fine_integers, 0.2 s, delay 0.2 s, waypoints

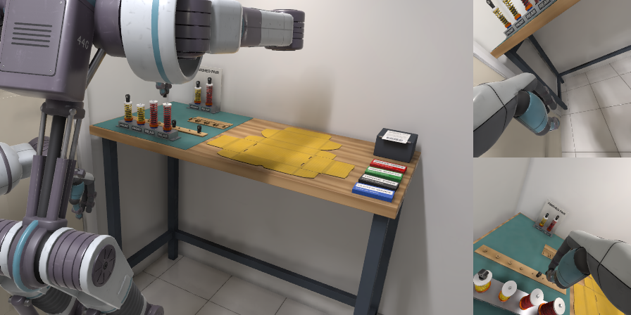R 636 33 1008, 5 -2 -100, 93 -37 5, 0, tips 21 48 152, 24 71 154, 9 56 79. L 274 169 688, 0 0 -100, -100 0 0, 20, tips 22 -38 153, 30 -78 154, 6 -78 154. Base. Camera -753 -479 1333, 92 16 -36, 19 -98 6
63574,3275,100819,25649,17375,483,0,2124,4836,15243,2438,7062,15412,897,5560,7909,27396,16926,68774,-22229,22164,30,1968,2153,-3800,15328,2972,-7775,15435,597,-7841,15430,0,0,0

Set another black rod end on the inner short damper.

61321,10365,100846,25889,16616,646,0,2313,6498,14649,2716,5438,14792,897,5573,7916,27339,16907,68862,-22223,22160,-56,2017,2166,-3766,15336,2969,-7836,15453,598,-7880,15443,11,2,0
